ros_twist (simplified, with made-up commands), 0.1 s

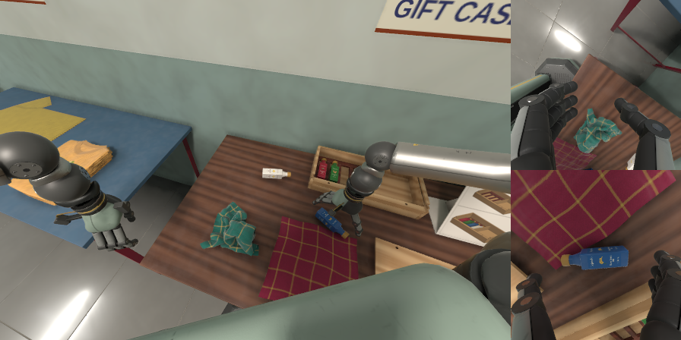R 372 -384 889, 1 1 -100, 89 45 1, 126, tips 0 -89 136, 23 88 138, 0 87 138, -23 87 139. L 410 301 1015, -1 0 -100, 100 -1 -1, 56, tips 0 38 145, 23 -36 146, 0 -36 146, -23 -36 146. Base. Head -12 50. Camera 129 -17 1534, 63 -13 -77, -21 -98 0

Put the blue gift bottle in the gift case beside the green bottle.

right_twist: {linear: {x: 0.000, y: 0.003, z: -0.013}, angular: {x: 0.00, y: 0.00, z: 0.00}}
right_gripper: {position: 0.126}
right_thumb: {thumb_x: 0.000, thumb_y: 0.000, thumb_z: 0.000}
right_index: {index_x: 0.000, index_y: 0.000, index_z: 0.000}
right_middle: {middle_x: 0.000, middle_y: 0.000, middle_z: 0.000}
right_ring: {ring_x: 0.000, ring_y: 0.000, ring_z: 0.000}
left_twist: {linear: {x: 0.004, y: -0.001, z: -0.001}, angular: {x: 0.00, y: 0.00, z: 0.00}}
left_gripper: {position: 0.055}
left_thumb: {thumb_x: 0.000, thumb_y: 0.000, thumb_z: 0.000}
left_index: {index_x: 0.000, index_y: 0.000, index_z: 0.000}
left_middle: {middle_x: 0.000, middle_y: 0.000, middle_z: 0.000}
left_ring: {ring_x: 0.000, ring_y: 0.000, ring_z: 0.000}
cmd_vel: {linear: {x: 0.000, y: 0.000}, angular: {z: 0.00}}
head: {pan: 0.00, tilt: 0.00}
